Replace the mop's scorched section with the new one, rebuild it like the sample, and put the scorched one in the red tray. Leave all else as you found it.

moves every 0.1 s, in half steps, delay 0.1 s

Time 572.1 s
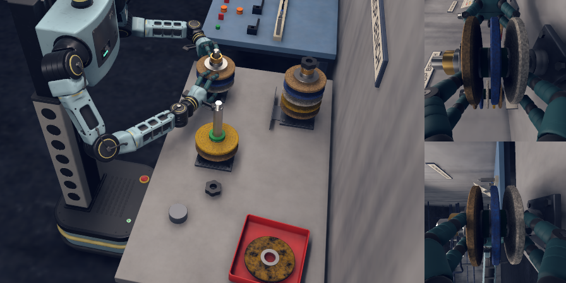C546 R498795607552505585497600496069t519459631i519543631m481543631r481458631e410784513 L501795640539506408497600505069t518542631i519457631m481457631r481542631e404782683

R499412498 L496414501
R498412499 L498414501
R497414497 L496414499
R497416497e579386452 L496416499e506484524
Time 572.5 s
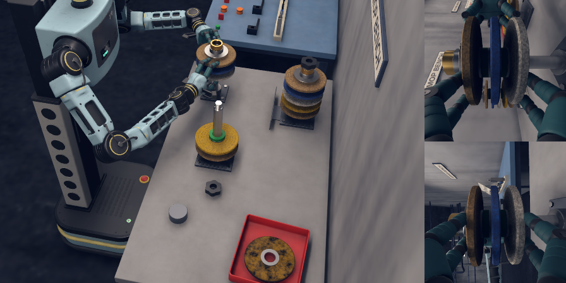C546 R498781607553505585497600496069t519459631i519543631m481543631r481458631e421772501 L501781640539506408497600505068t518542631i519457631m481457631r481542631e403780687

R497416495e563392465 L496416499e508482525
R497416497e550400476 L496416499e510482523
R497416497e542402482 L496416501e513484522
R497416497e533408486 L496416499e517484523
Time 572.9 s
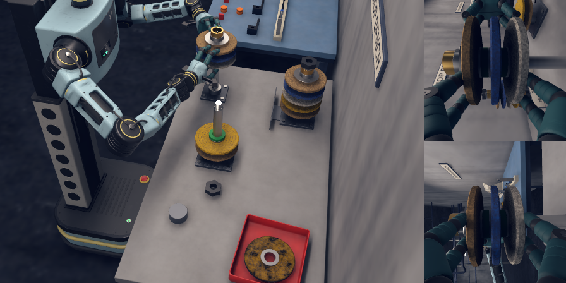C546 R498766607553505585497600496069t519459631i519543631m481543631r481458631e433753494 L501766640538506408497600505069t518542631i519457631m481457631r481542631e404777691

R498416493e526414488 L497416497e519484523
R499418487e514422485 L498418491e524484521
R504426468e496438474 L501426471e530486518
R508436444 L507436448e537486516
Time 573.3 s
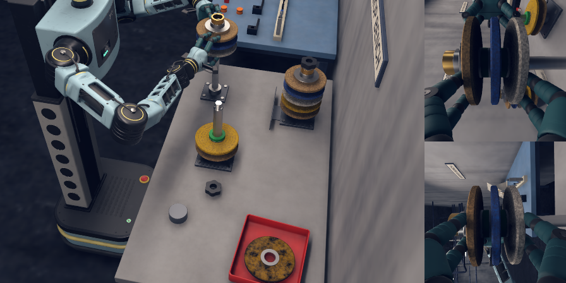C546 R498753606552505585497600496069t519459631i519543631m481543631r481458631e438737491 L501753639538506408497600505069t518542631i519457631m481457631r481542631e407774695

R513452419 L512452422e546488514
R517464403 L516464407e553486512
R518474397 L516474399e558486507
R519476395 L516476399e563484504
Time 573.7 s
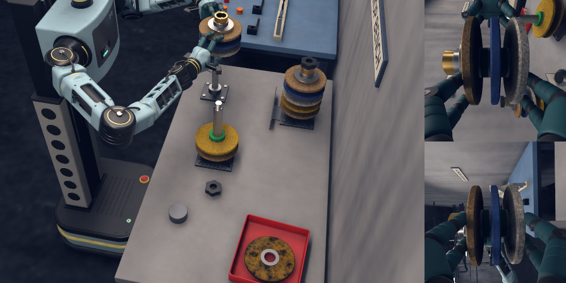C546 R501745592552505585497600496069t519459630i519543631m481543631r481458631e432733483 L504745625538506408497600505068t518542631i519457631m481457631r481542631e414771698

R515480394 L512478398e568484501
R511482393 L510480397e573484496
R507484392 L506482396
R503484393 L502482397
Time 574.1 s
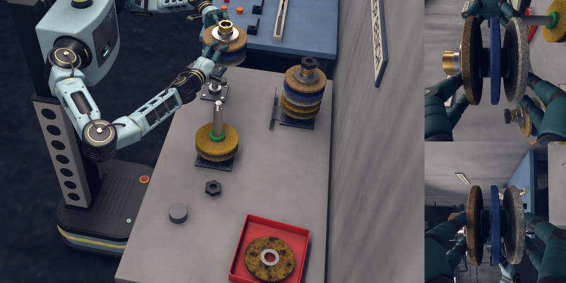C546 R504742574552505585497600496069t519459630i519543631m481543631r481458631e420739476 L507742607538506408497600505069t518542631i519457631m481457631r481542631e426768698

R499486392 L496486398
R495488393 L492488397
R490492394 L490490396
R486492393 L485492397
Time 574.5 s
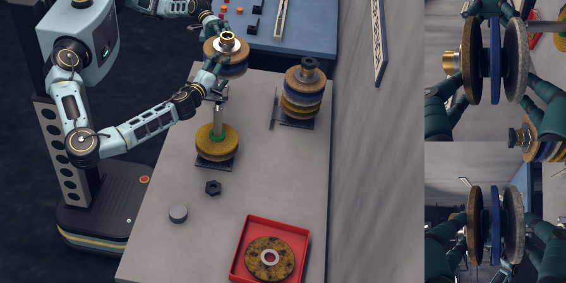C546 R505740555552505585497600496069t519459630i519543631m481543631r481458631e410741472 L507740588538506408497600505068t518542631i519457631m481457631r481542631e438768693

R482494394 L481494398e540538409
R480496394 L477494397
R479498397 L476496401
R479498406 L476496409
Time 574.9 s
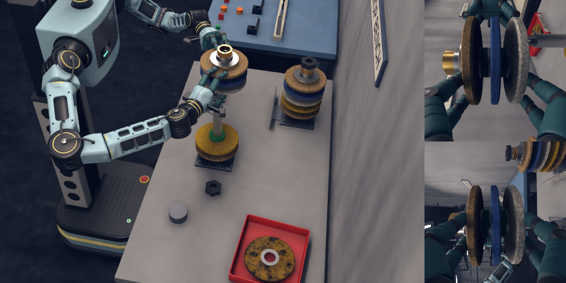C546 R502739537552505585497600496069t519459630i519544631m481543631r481458631e400740469 L505740569538506408497600505068t518542631i519457631m481457631r481542631e446774678

R483498423e475480492 L480496427
R486498443 L483496446
R490496468 L489496470
hold
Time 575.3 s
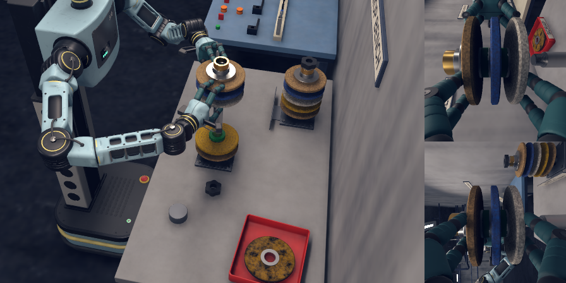C546 R499740523552505585497600496069t519459630i519543631m481543631r481458631e394736467 L502740556538506408497600505068t518542631i519457631m481457631r481542631e449778664

R496496499
hold
hold
R498512501 L495510505
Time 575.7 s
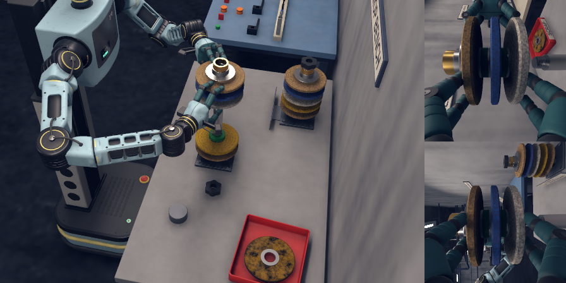C546 R499740522552505585497600496069t519459630i519543631m481543631r481458631e394736467 L502740555538506408497600505068t518542631i519457631m481457631r481542631e449778662

R496526501 L495526505
R495540503 L494540507
R497546503 L497544505
R497548503 L497546505
